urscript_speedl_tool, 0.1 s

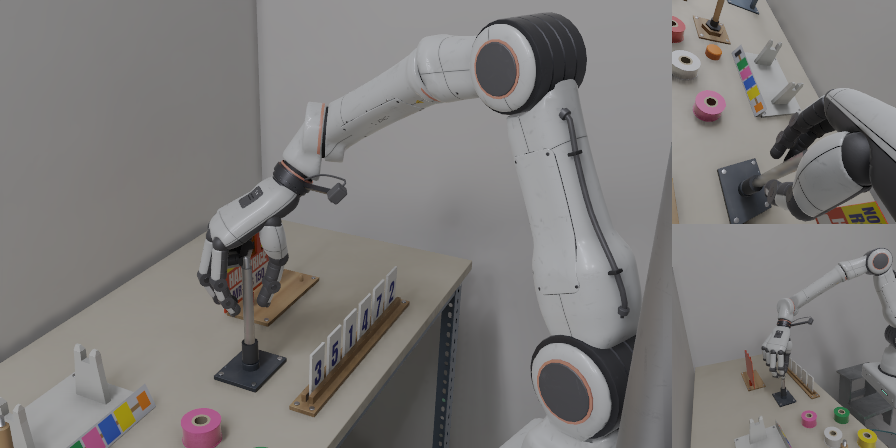R -135 634 1126, 0 100 1, -96 0 -29, 28, tips 21 42 176, 34 91 178, 9 91 178, -14 57 94, -30 55 84. Base. Camera 771, 0 41 91, 100 -1 0

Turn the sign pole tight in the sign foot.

speedl(in_tool([-0.006, 0.000, -0.001, 0.00, -0.01, -1.86]), a=5)
rq_move(203)
set_thumb([0.000, 0.000, 0.000])
set_index([0.000, 0.000, 0.000])
set_middle([0.000, 0.000, 0.000])
set_ring([0.000, 0.000, 0.000])
set_little([0.000, 0.000, 0.000])
set_base([0.000, 0.000, 0.00])
